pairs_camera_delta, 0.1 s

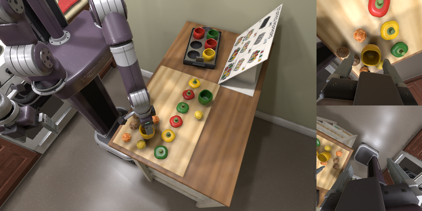R -387 90 587, 6 51 86, -96 25 -8, 94. L -52 80 806, 6 49 87, 35 81 -48, 80. Base. Camera 846, -6 -50 -86

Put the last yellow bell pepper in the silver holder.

R: position x=+1 y=+0 z=+0 | L: position x=-5 y=+9 z=-1 rotation rx=-0.5 ry=-0.2 rz=+0.2 | base forward=+0 left=+0 turn_left=+0.0
